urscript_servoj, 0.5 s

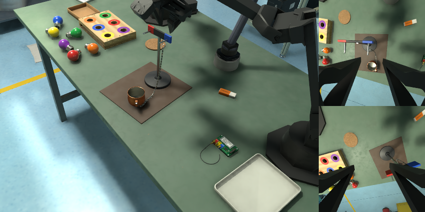R joints 63 13 62 -3 105 63, 257 -105 284, 5 -3 -100, 1 100 -3, 66. L joints 52 25 47 13 102 74, 323 59 272, -10 -22 -97, -32 93 -17, 41. Camera 697 737 707, -34 -63 -70, -90 44 3
servoj([1.1055, 0.2253, 1.0758, -0.0610, 1.8412, 1.0986]) # right
rq_move(0) # right
servoj([0.9128, 0.4309, 0.8199, 0.2197, 1.7749, 1.2889]) # left
rq_move(98) # left

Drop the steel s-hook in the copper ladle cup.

servoj([0.9247, 0.4741, 0.7741, 0.2196, 1.7739, 1.2976]) # left
rq_move(109) # left
